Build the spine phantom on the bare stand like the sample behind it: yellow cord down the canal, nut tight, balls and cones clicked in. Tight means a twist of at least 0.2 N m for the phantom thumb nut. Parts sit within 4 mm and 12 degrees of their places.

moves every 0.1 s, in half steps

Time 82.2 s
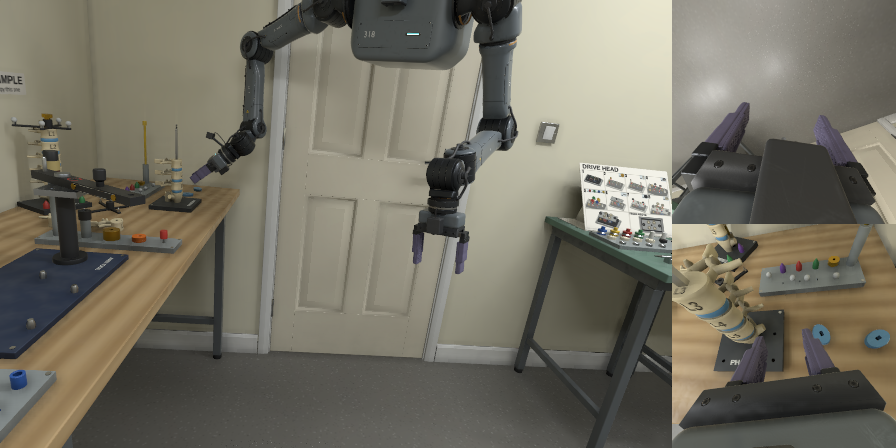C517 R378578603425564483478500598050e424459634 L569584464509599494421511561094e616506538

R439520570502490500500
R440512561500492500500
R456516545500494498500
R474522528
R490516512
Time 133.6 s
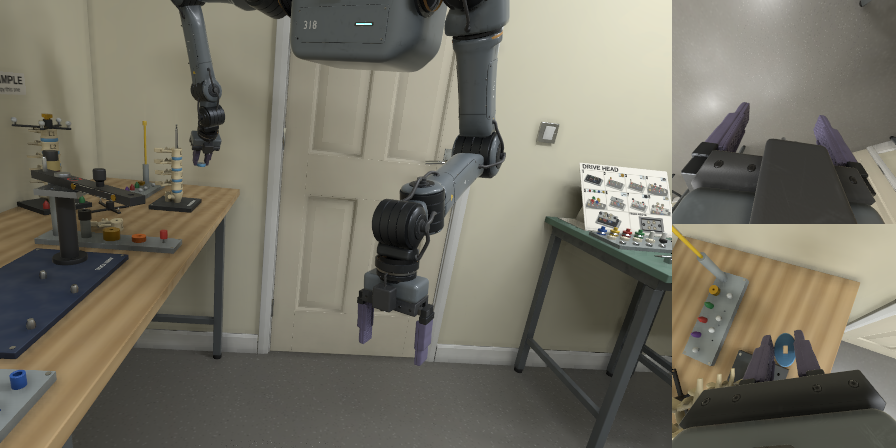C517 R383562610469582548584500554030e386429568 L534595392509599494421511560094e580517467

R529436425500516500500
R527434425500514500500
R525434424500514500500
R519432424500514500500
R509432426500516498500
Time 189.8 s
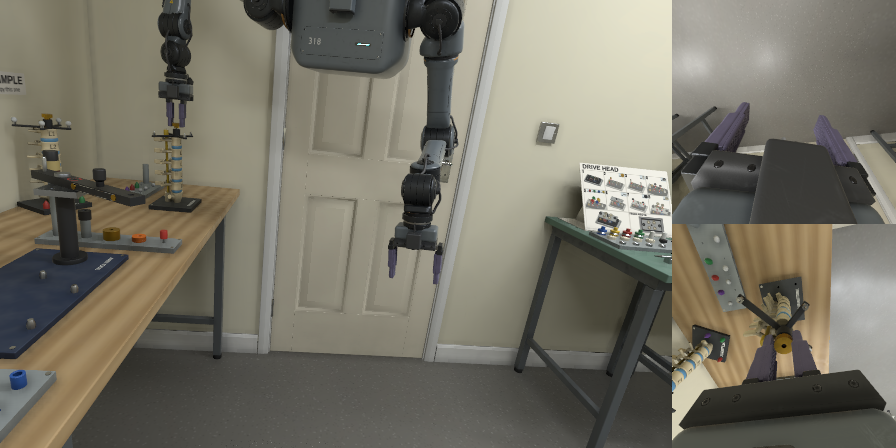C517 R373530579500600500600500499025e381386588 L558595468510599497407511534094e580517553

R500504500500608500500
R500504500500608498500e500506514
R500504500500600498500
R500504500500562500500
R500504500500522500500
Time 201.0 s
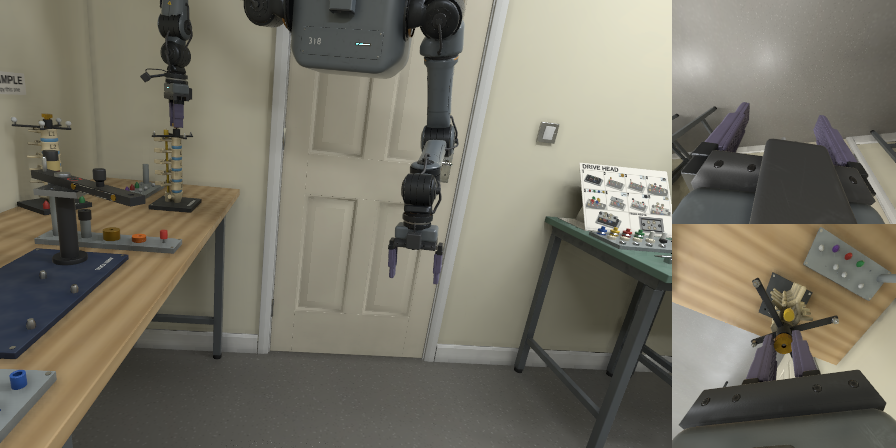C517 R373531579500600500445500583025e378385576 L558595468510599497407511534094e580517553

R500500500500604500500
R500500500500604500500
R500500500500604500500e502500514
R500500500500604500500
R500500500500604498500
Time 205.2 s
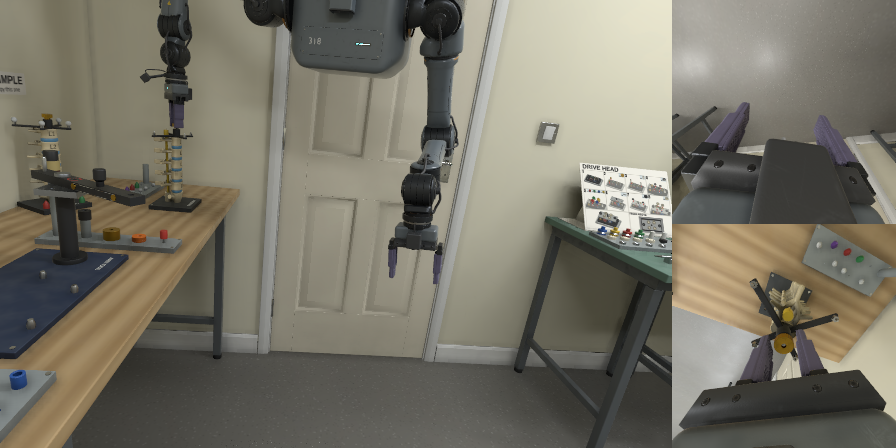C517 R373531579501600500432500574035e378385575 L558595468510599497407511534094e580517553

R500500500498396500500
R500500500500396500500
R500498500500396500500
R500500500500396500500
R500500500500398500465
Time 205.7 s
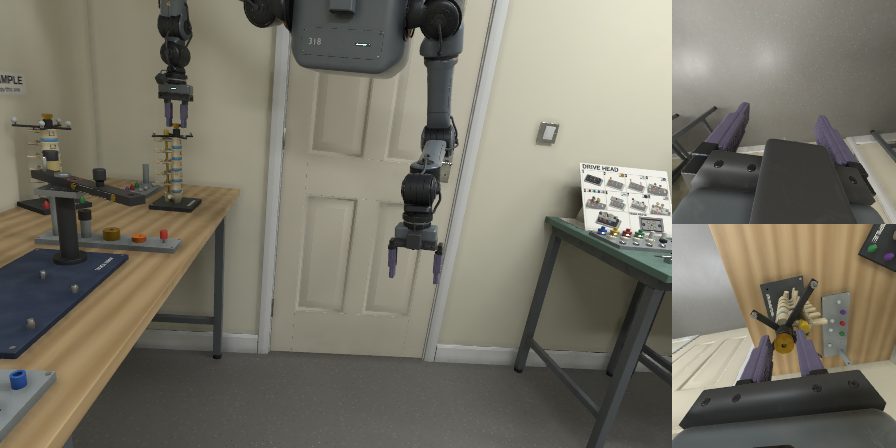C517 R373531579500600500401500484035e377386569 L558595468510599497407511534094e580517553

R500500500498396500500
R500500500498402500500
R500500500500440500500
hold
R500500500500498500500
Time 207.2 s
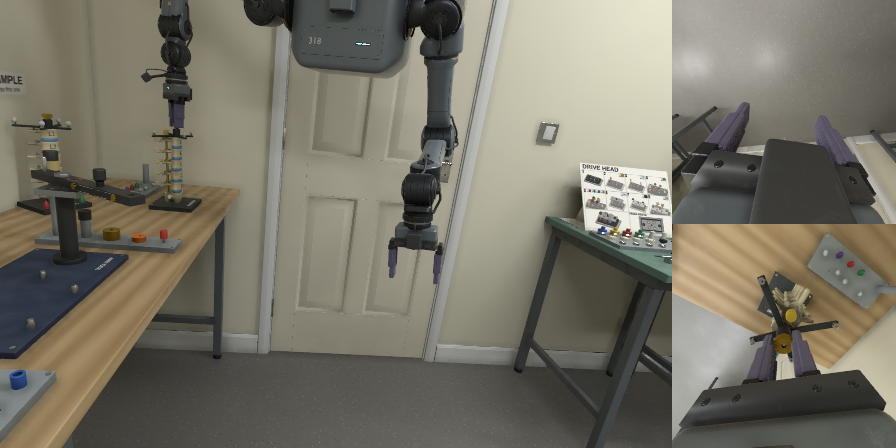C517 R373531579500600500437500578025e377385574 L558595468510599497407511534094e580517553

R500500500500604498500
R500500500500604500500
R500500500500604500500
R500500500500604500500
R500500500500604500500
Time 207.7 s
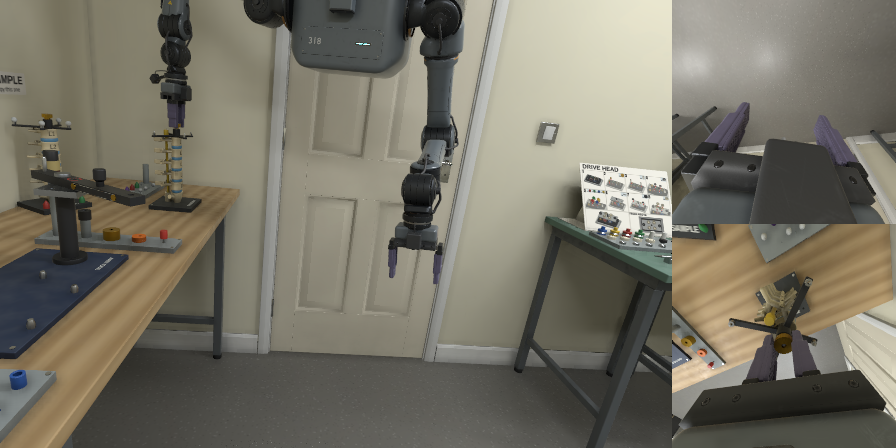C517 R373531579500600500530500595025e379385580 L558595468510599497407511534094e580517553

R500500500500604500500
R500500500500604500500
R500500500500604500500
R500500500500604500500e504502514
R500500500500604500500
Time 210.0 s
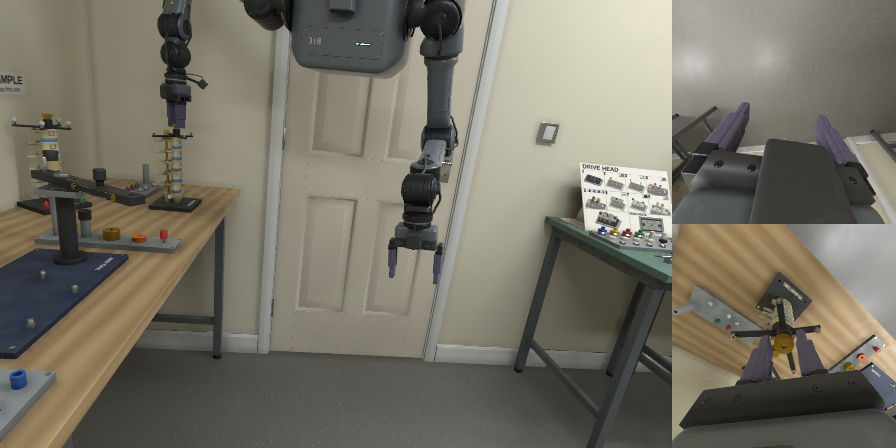C517 R373531579500600500585500447035e381387591 L558595468510599497407511534094e580517553

R500500500500398500500
R500500500500396500500e494496475
R500500502500396500500
R500500500500396500500
R500500500500396500500
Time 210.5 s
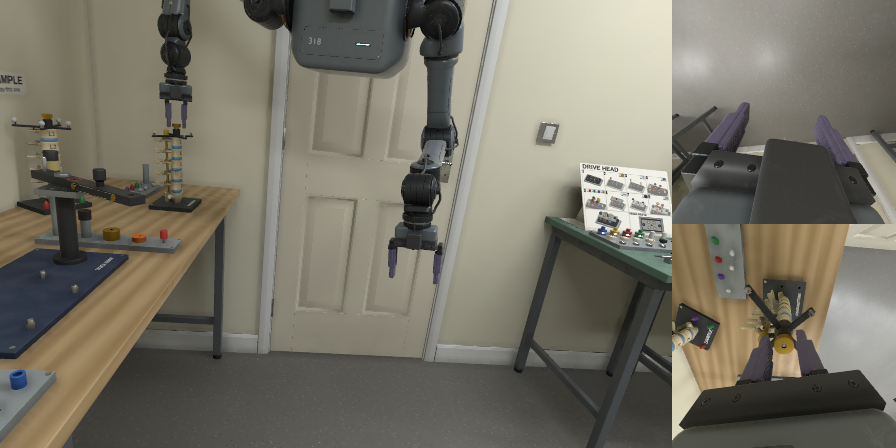C517 R373531579500600500591500541035e380386586 L558595468510599497407511534094e580517553

R500500500500396500500
R500500500500396500500
R500500500500396500500
R500500500500396500500
R500500500498396500500e495500477
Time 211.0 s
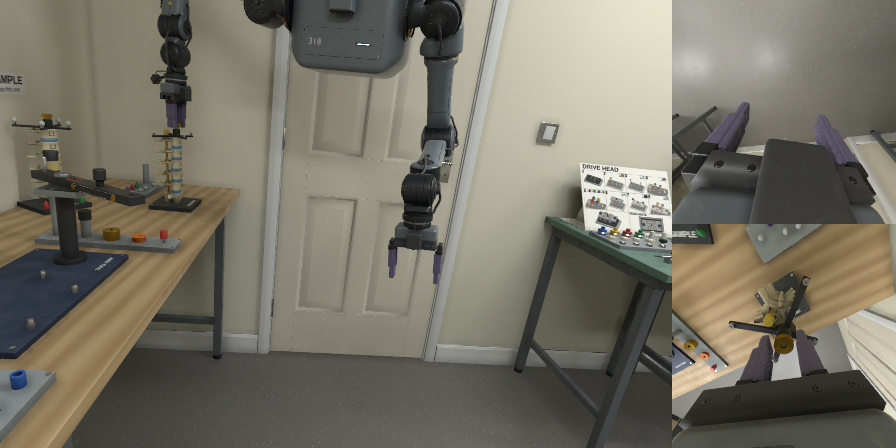C517 R373531579500600500515500599035e379386581 L558595468510599497407511534094e580517553

R500500500498396500500
R500500500500396500500
R500500500500396500500
R500500500500396500500
R500500500500396500500
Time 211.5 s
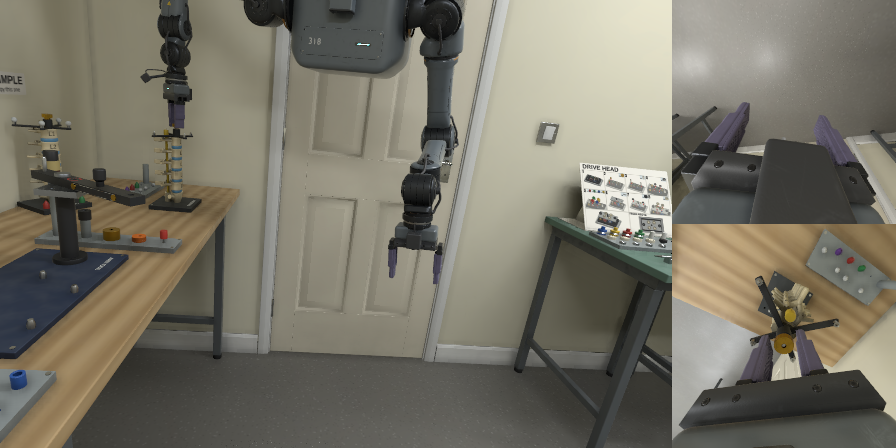C517 R373531579500600500425500567035e377386575 L558595468510599497407511534094e580517553

R500500500500396500500
R500500500498396500500
R500500500500396500500e494502475
R500500500500396500500
R500500500500396500465
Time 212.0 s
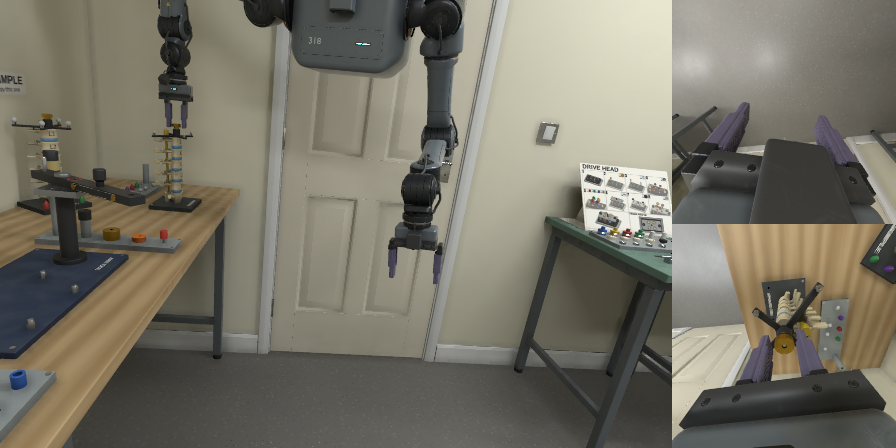C517 R373531579500600500403500474035e376386569 L558595468510599497407511534094e580517553

R500500500498396500500
R500500500498420500500
R500500500500462500500
hold
hold
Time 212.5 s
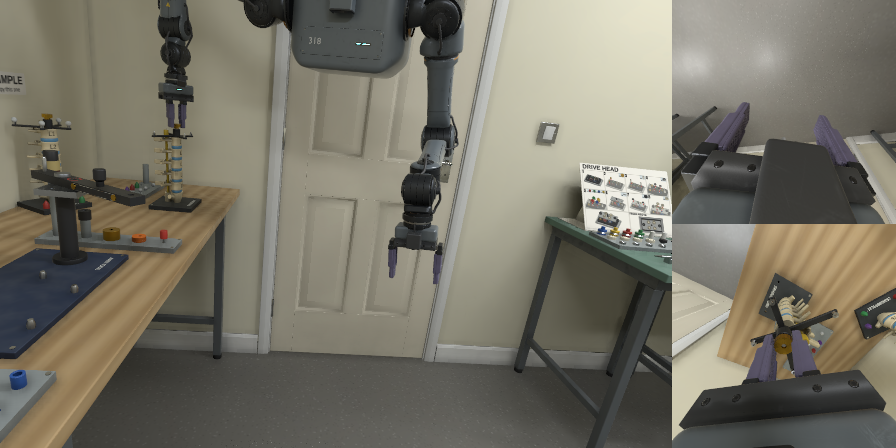C517 R373531579500600500426500433025e376387566 L558595468510599497407511534094e580517553

R500500500500524500500
R500500500500566500500
R500500500500594500500e504498512
R500500500500604500500
R500500500500604500500
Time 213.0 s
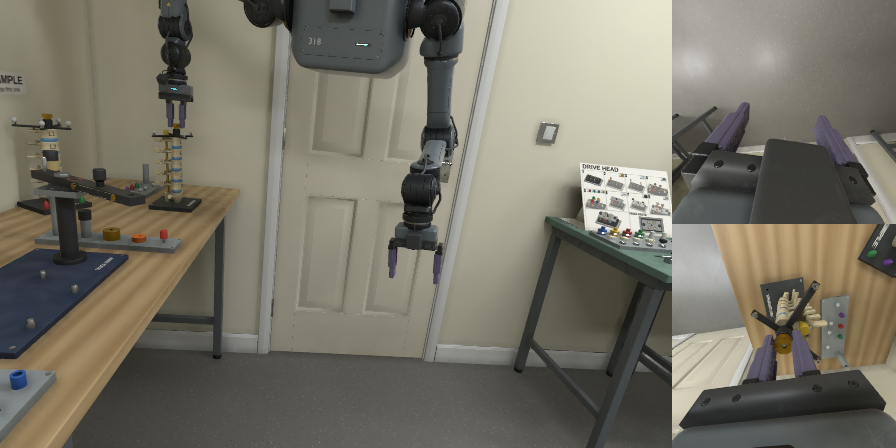C517 R373531579500600500400500499025e376386569 L558595468510599497407511534094e580517553

R500500500500604498500
R500500500500604498500
R500500500500604498500
R500500500500604498500
R500500500500604498500
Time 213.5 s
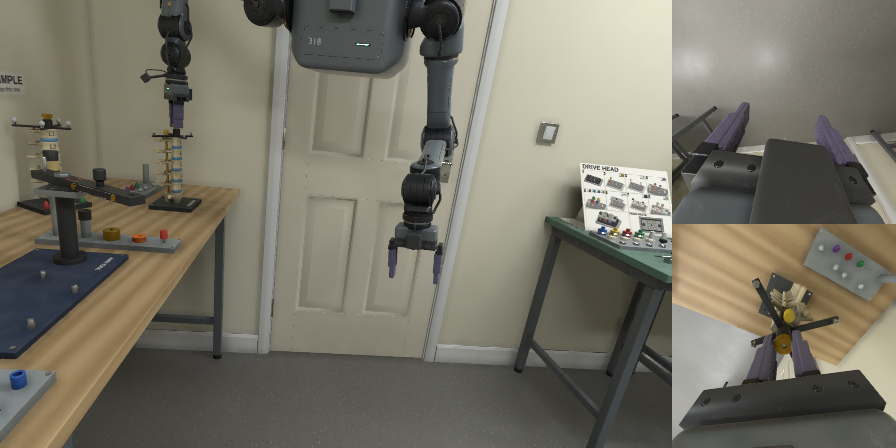C517 R373531579500600500445500583025e378386575 L558595468510599497407511534094e580517553

R500500500500604500500e502500514
R500500500500604500500
R500500500500604500500
R500500500500604500500
R500500500500604500500
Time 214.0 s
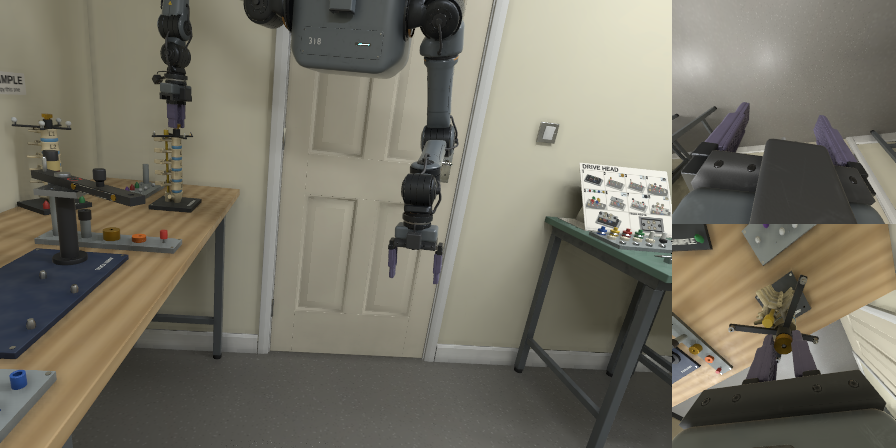C517 R373531579500600500539500592025e379386581 L558595468510599497407511534094e580517553

R500500500500604500500
R500500500500604498500
R500500500500604498500
R500500500500604500500
R500500500500604500500
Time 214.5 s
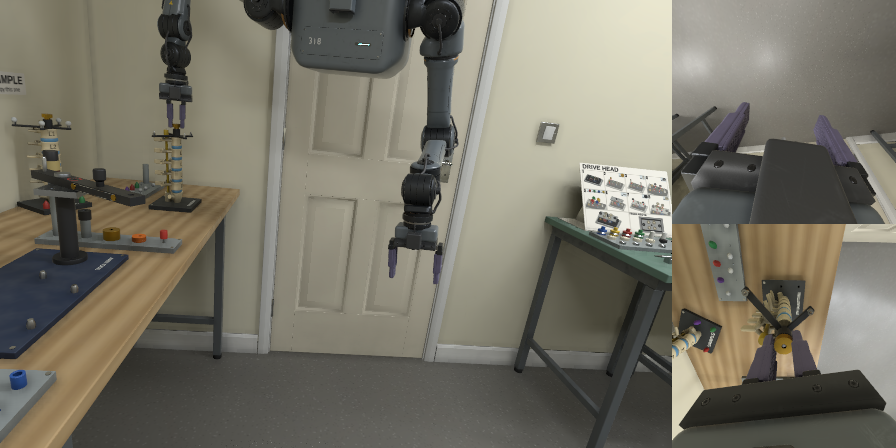C517 R373531579500600500598500517025e380386587 L558595468510599497407511534094e580517553

R500500500500604500500e504502514
R500500500500604500500
R500500500500604500500
R500500500500606500500
R500500500500580500500
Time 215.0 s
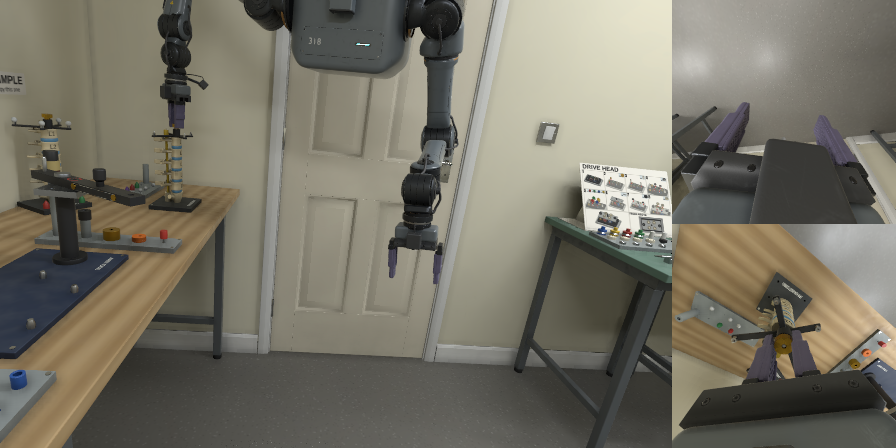C517 R373531579500600500570500428025e381387592 L558595468510599497407511534094e580517553

R500500500500538500500
hold
hold
R500500500500500500510
hold
hold
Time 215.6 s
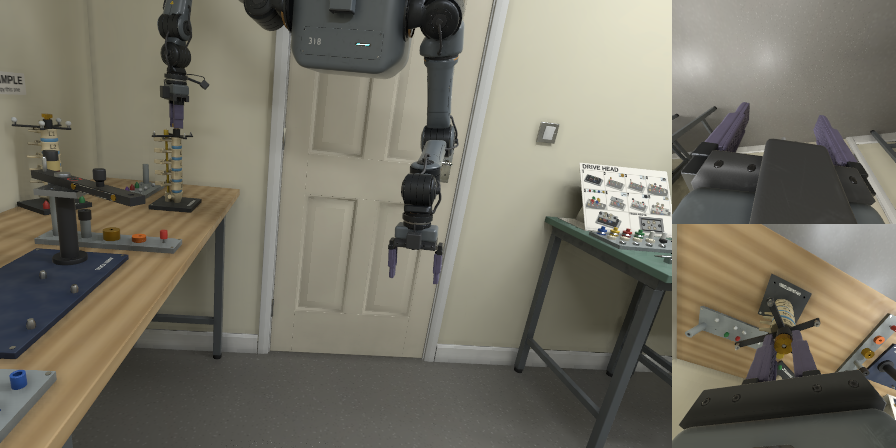C517 R373531579500600500563500422025e382387592 L558595468510599497407511534094e580517553

hold
R500500500500492500500
R500500500500456500500
R500500500500416500500
R500498500500400500500
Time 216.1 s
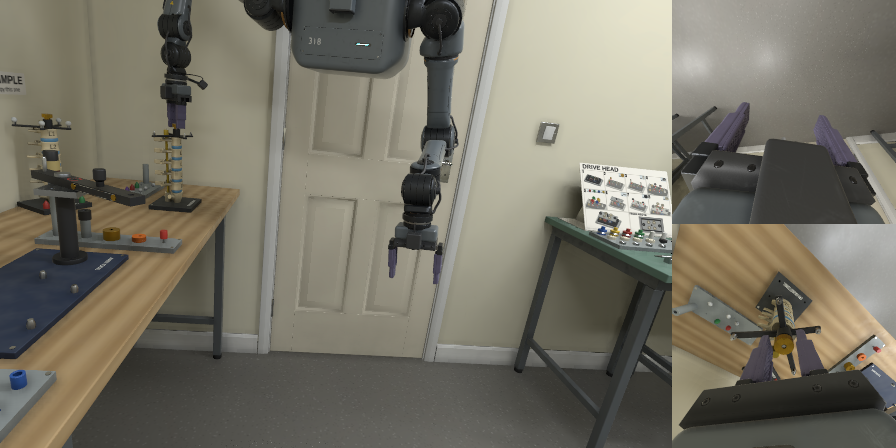C517 R373531579500600500585500447035e381387591 L558595468510599497407511534094e580517553

R500498500500396500500
R500500500500396500500
R500502500500396500500e492498475
R500500500500396500500
R500500498500396500500
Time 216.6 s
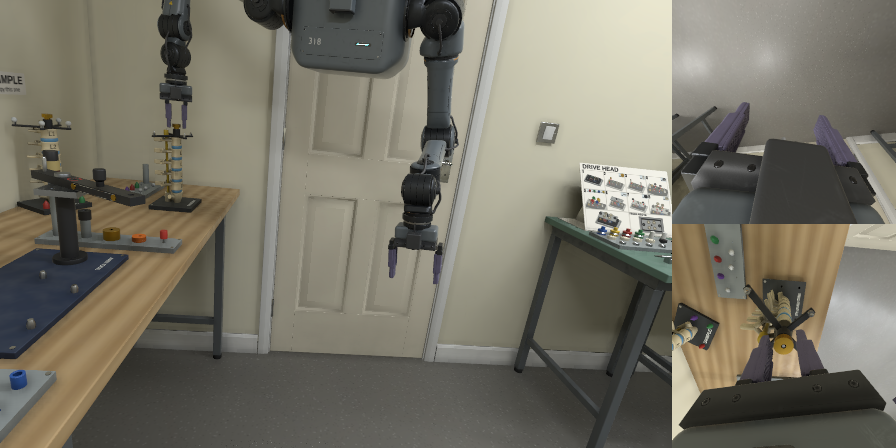C517 R373531579500600500591500542035e380386585 L558595468510599497407511534094e580517553

R500500500500396500500
R500500500500396500500
R500500500500396500500
R500500500498396500500
R500500502498396500500
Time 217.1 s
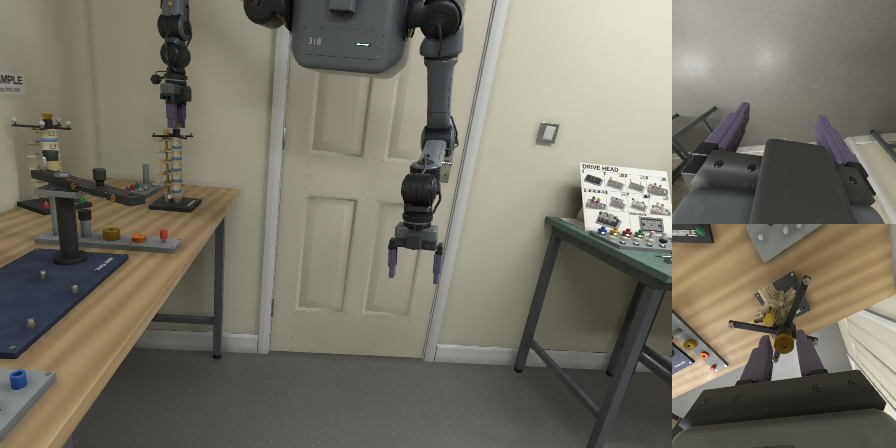C517 R373531579500600500515500599035e379386580 L558595468510599497407511534094e580517553

R500500500500396500500
R500500500500396500500e494500473
R500500500500398500500
R500500500500396500500
R500500500498396500500
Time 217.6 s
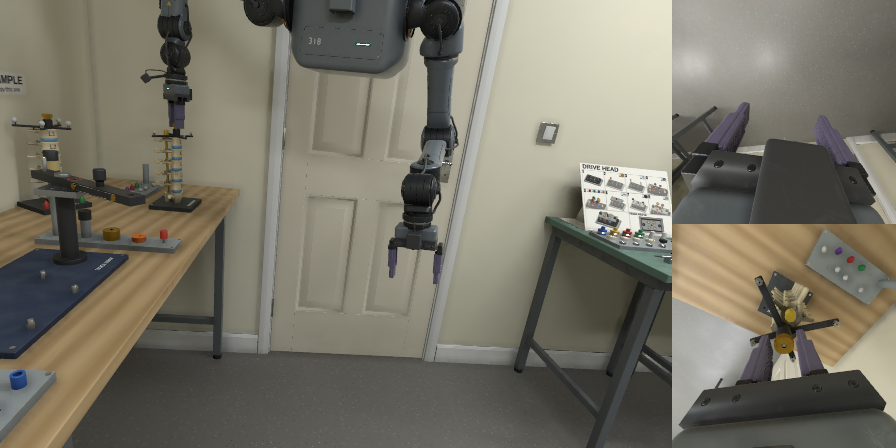C517 R373531579501600500426500567035e377386574 L558595468510599497407511534094e580517553

R500500500498396500500
R498500500500396502500
R500500500500396500500
R500500500500396500465e494502475
R500500500500396500500
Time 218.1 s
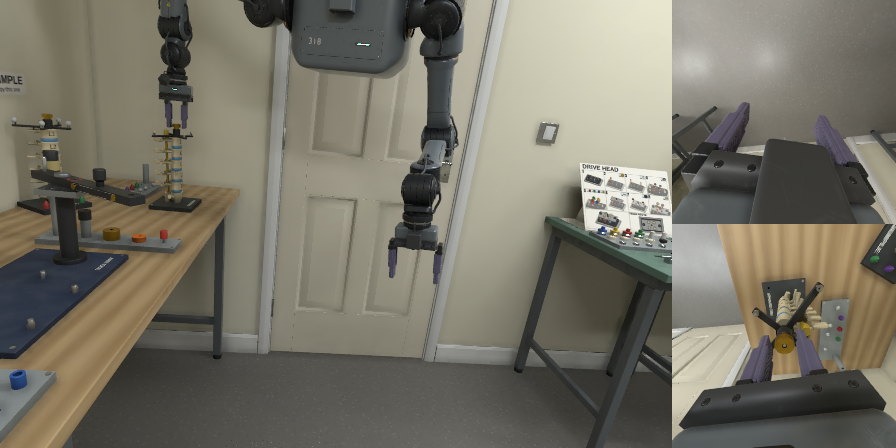C517 R373531579500600500403500474035e376386568 L558595468510599497407511534094e580517553

R500500500500404500500
R500500500500440500500
hold
hold
R500500500500508500500
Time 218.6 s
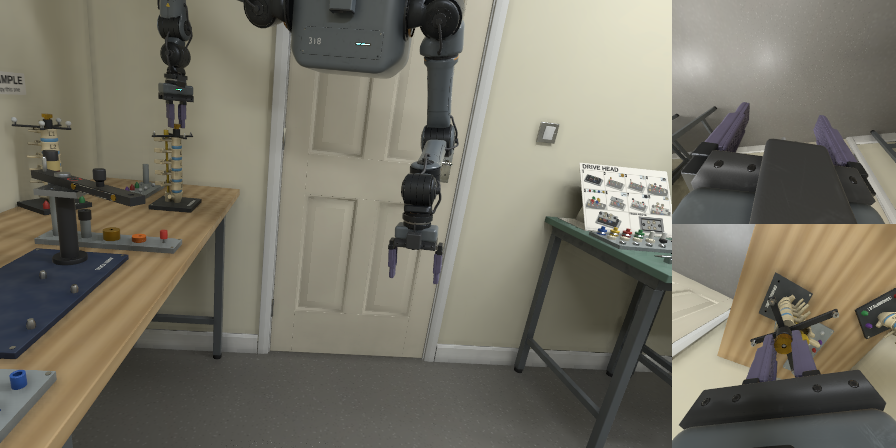C517 R373531579500600500425500433024e375387566 L558595468510599497407511534094e580517553

R500500500500544500500
R500500500500584500500
R500500500500600500500
R500500500500604500500e504498516
R500500500500604500500
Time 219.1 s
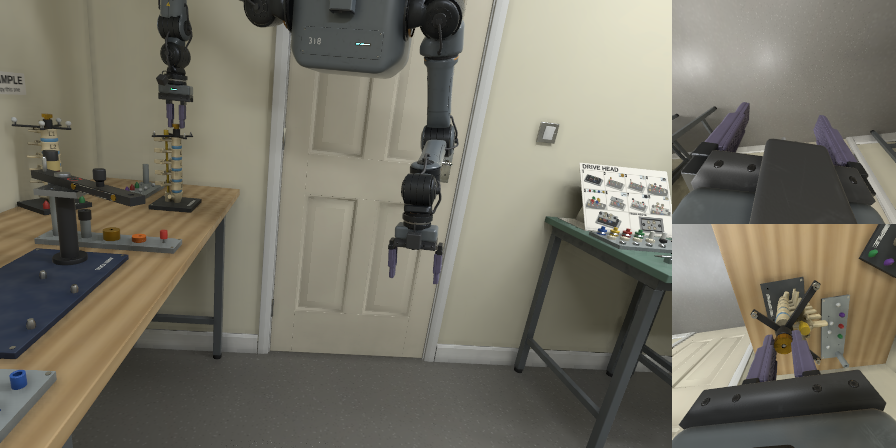C517 R373531579500600500400500499024e376386570 L558595468510599497407511534094e580517553

R500500500500604500500
R500500500500604500500
R500500500500604500500
R500500500500604500500
R500500500500604500500
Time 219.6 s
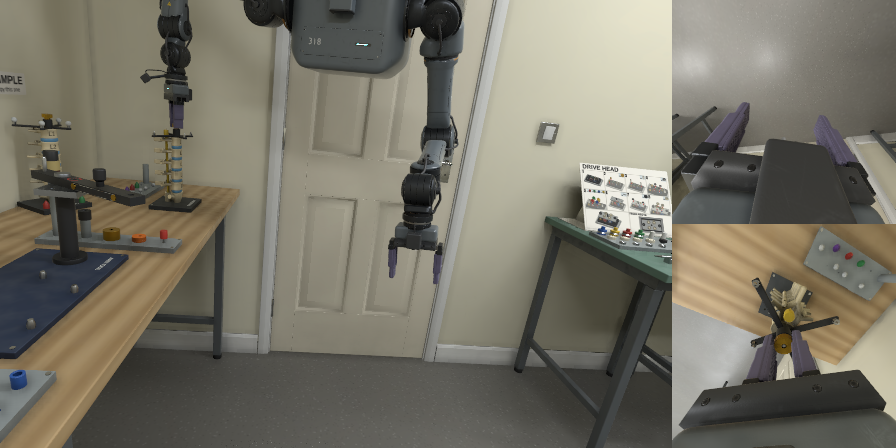C517 R373531579500600500445500583024e378386576 L558595468510599497407511534094e580517553

R500500500500604500500e502498516
R500500500500604500500
R500500500500604500500
R500500500500604500500
R500500500500604500500
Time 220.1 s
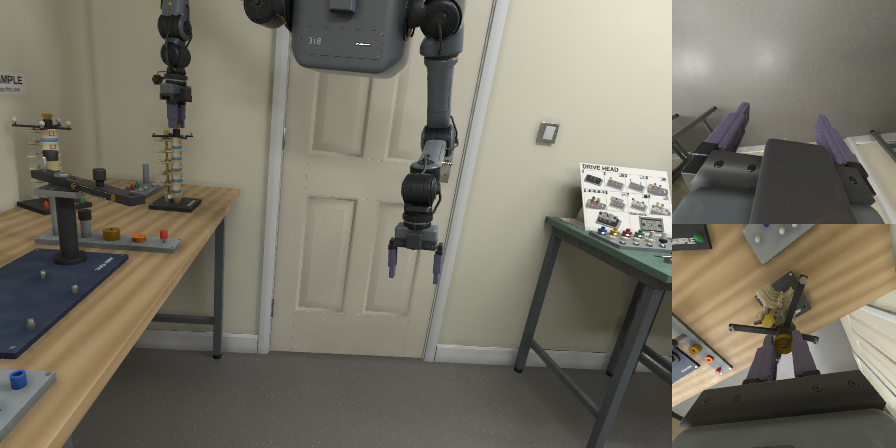C517 R373531579500600500539500592024e379386581 L558595468510599497407511534094e580517553

R500500500500604500500
R500500500500604500500
R500500500500604500500
R500500500500606500500
R500500500500608500500e504500514
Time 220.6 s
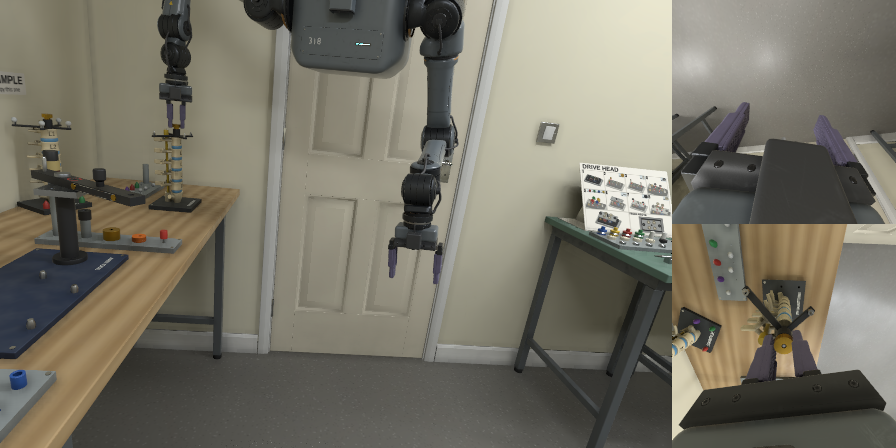C517 R373531579500600500598500518025e380387587 L558595468510599497407511534094e580517553

R500500500500606498500
R500500500500606498500
R500500502500608500500
R500500502500600500500
R500500500500562500500
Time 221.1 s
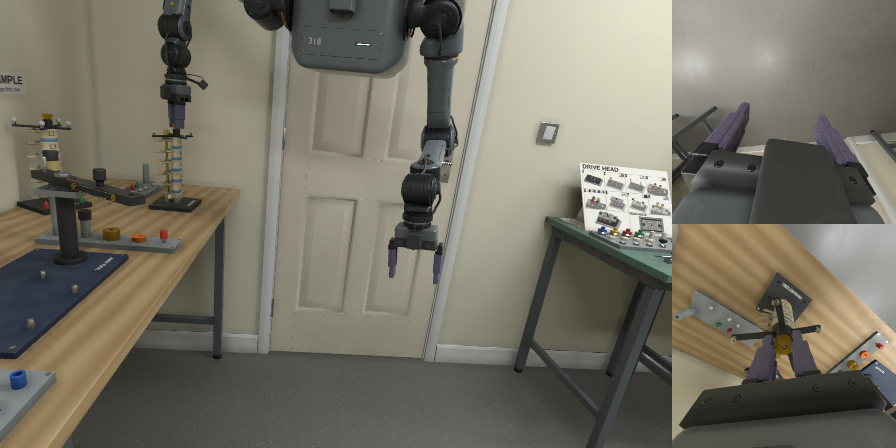C517 R373531579500600500571500430025e381387592 L558595468510599497407511534094e580517553

hold
R500500500500506500500
hold
R500500500500502500513
hold
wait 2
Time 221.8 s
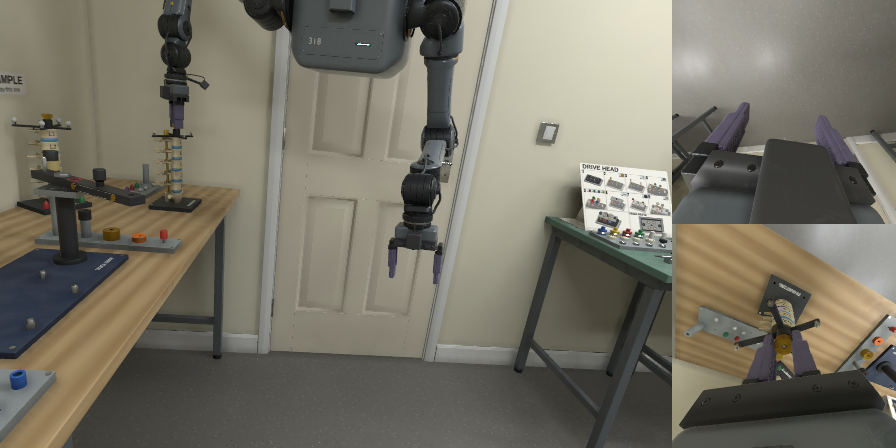C517 R373531579500600500564500423025e382387592 L558595468510599497407511534094e580517553

hold
hold
R500496500
R500474500
R500452500
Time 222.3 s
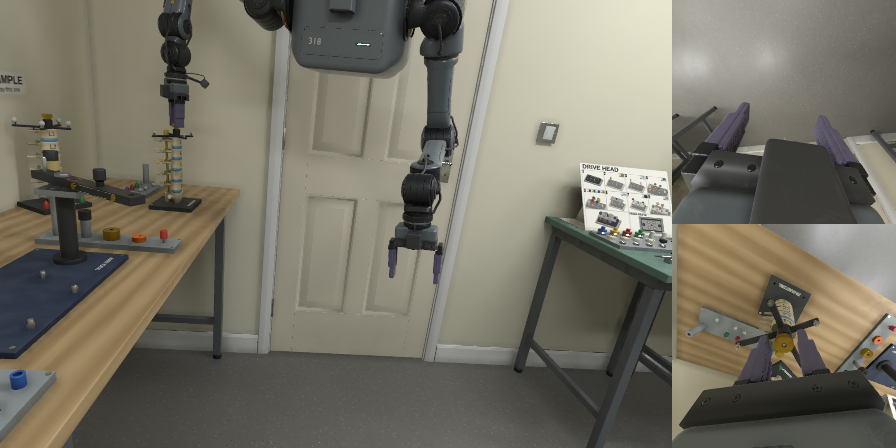C517 R373529579500600500563500422038e383385592 L558595468510599497407511534094e580517553

R500448498
R500458498500492500500
R500476500500458500500
R500492502500420500500
R500500500500402500500e495496477
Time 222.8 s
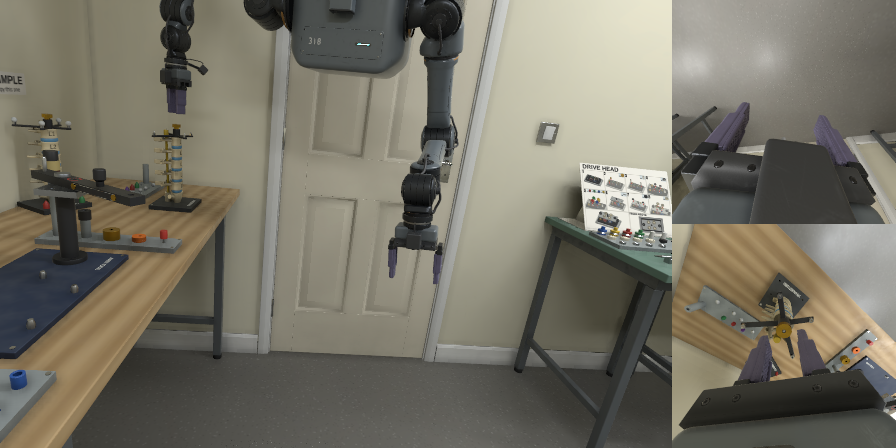C517 R373520579500600500584500446038e391377590 L558595468510599497407511534094e580517553

R500502500500400500500
R500500498500400500500
R500500500500400500500
R500500500500400500500
R500500502500400500500
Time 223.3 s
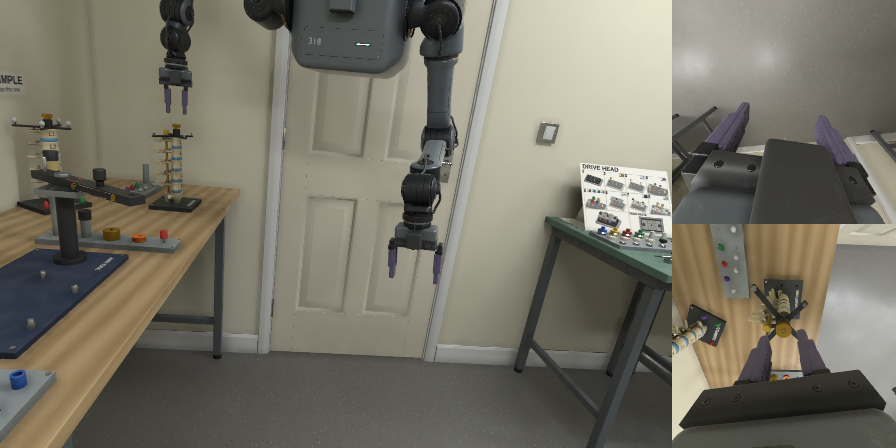C517 R373520579500600500593500537038e389376585 L558595468510599497407511534094e580517553

R500500500500400500500e495498477
R496500501500406500500
R478498501500434502500
R458498504498462502489
R440506507500472502500
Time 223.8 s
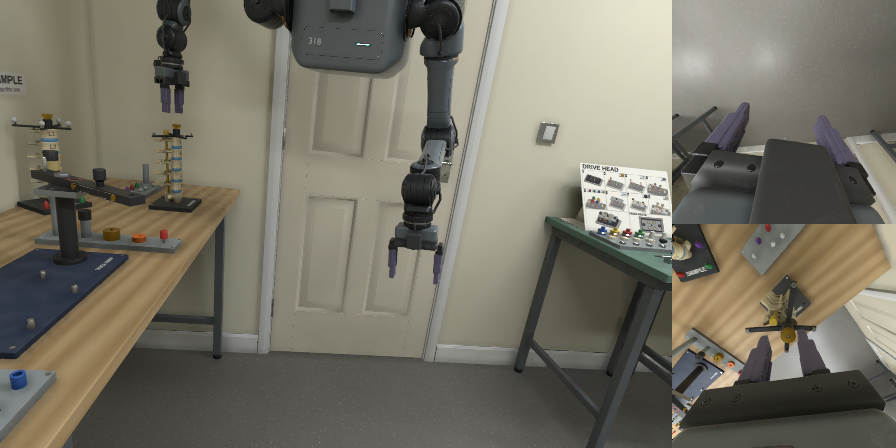C517 R368520580499600500546500589038e388376581 L558595468510599497407511534094e580517553

R426516507500470502500
R422536507501468504500
R422556507501466504500
R428568507501468504500
R430574506499468504500
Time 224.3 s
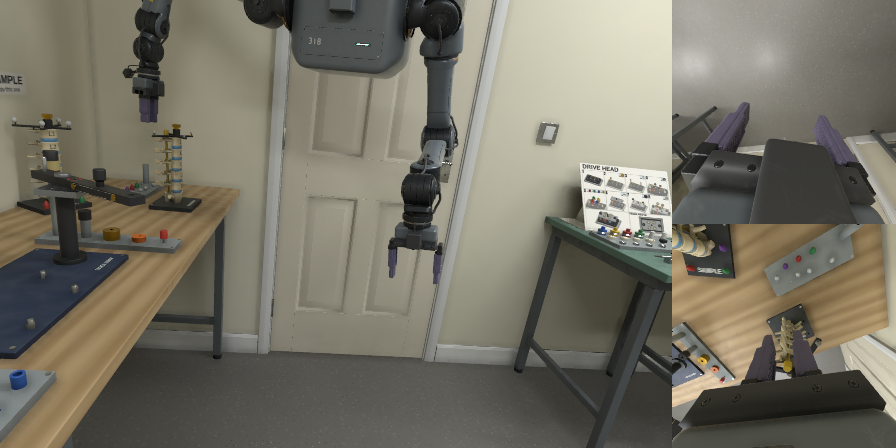C517 R348531582497600500517501599027e376390581 L558595468510599497407511534094e580517553

R436578505499468504500
R442582506501468504500
R450588505501468504500
R458592504501468506500
R466596503501468506500
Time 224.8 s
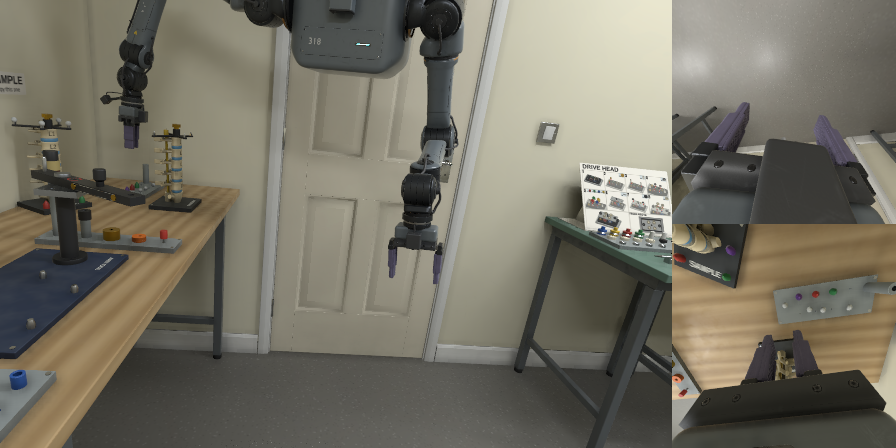C517 R332555583495600498485501599027e364414583 L558595468510599497407511534094e580517553

R474596502501468504500
R482592501501470504500
R488586502501472504500
R494568501501482504500
R498548500500490502500
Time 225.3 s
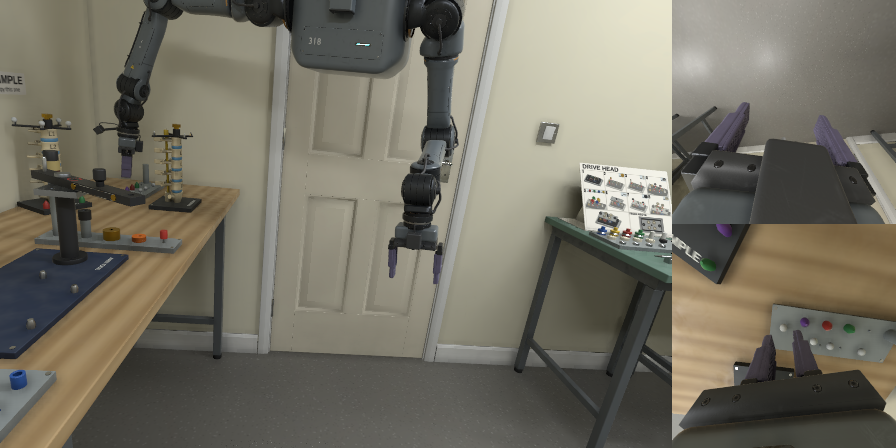C517 R328579584493600497461500592027e362438586 L558595468510599497407511534094e580517553

R498526500
hold
hold
hold
hold
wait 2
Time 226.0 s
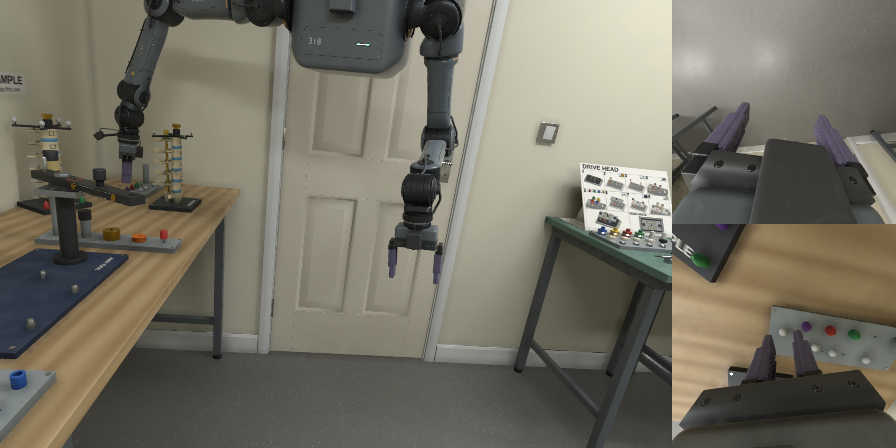C517 R328582584492600497459500591027e362442587 L558595468510599497407511534094e580517553

R500520498
R500538498
R502542498
R500536498
R500528498
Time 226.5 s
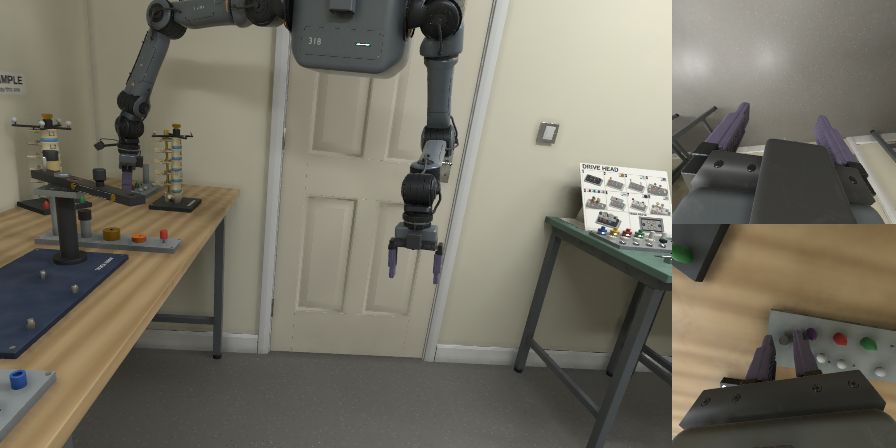C517 R328591583493600497459500591027e363450588 L558595468510599497407511534094e580517553

R500522500
R500512500
hold
hold
R500500500500500500473
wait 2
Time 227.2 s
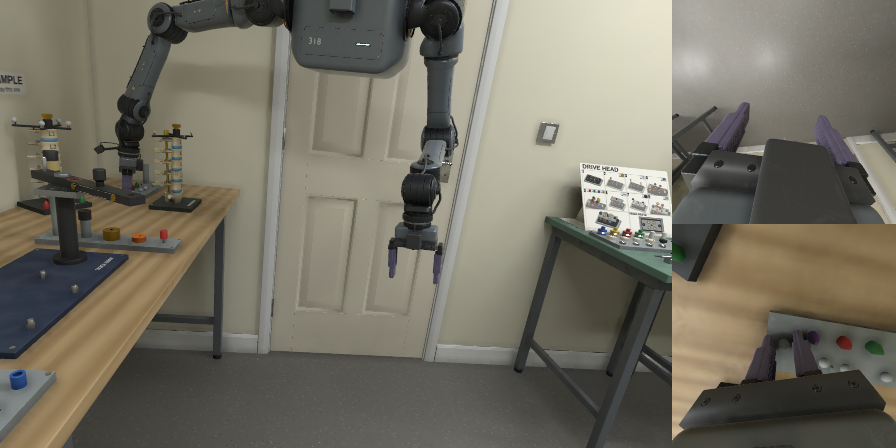C517 R328593583492600497459500591027e364453588 L558595468510599497407511534094e580517553

hold
hold
hold
hold
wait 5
R502472500500498500500
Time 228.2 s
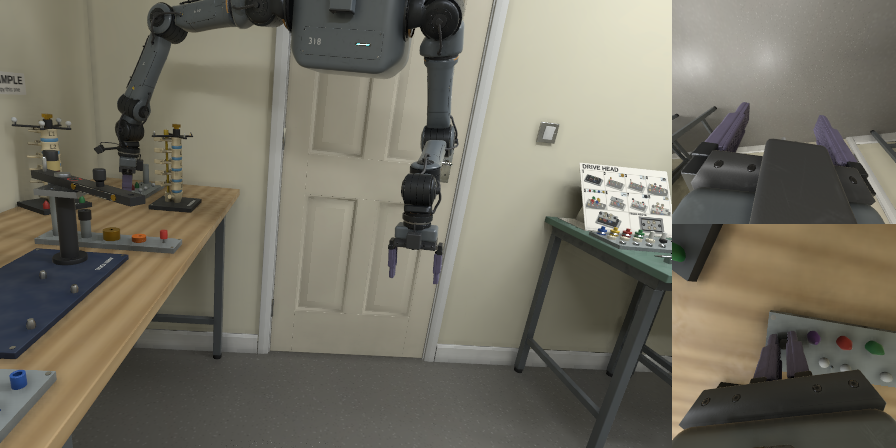C517 R328592583493600497459500591013e364453588 L558595468510599497407511534094e580517553

R504442497500496500500
R502416498500492502500
R510404497500490500500
R519398491500488498500
R524398486500486498500
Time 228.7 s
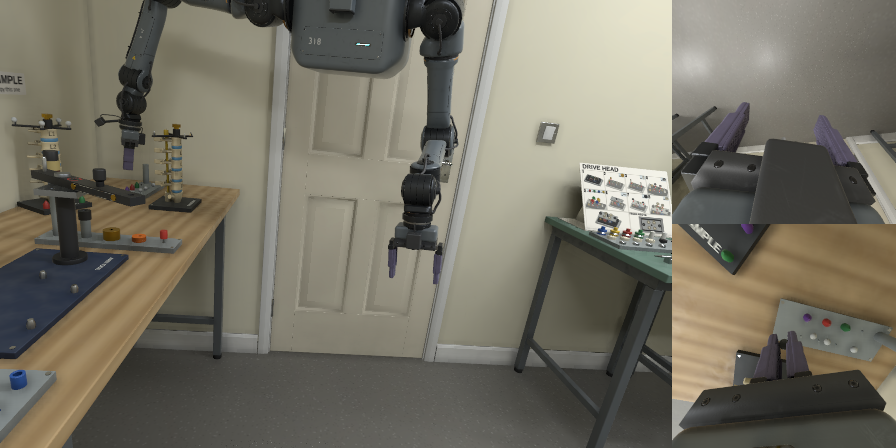C517 R331568582492600496451499587013e362429584 L558595468510599497407511534094e580517553

R532400483500486498500
R540404480500488498500
R547408477500488498500
R554412472500486498500
R560418469500486498500
